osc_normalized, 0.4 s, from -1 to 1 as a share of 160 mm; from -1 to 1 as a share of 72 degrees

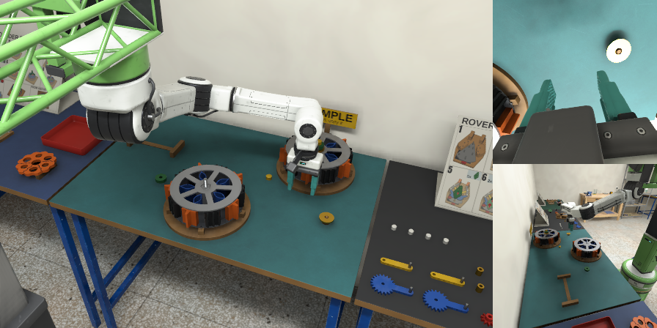R 723 -290 119, 0 0 -100, 6 -100 0, 60. Base. Camera -287 -543 984, 73 32 -60, 40 -92 0

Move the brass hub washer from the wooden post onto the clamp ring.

[0.037, -0.445, -0.202, 0.002, 0.002, 0.004, -0.27, 0.000, 0.000, 0.000]
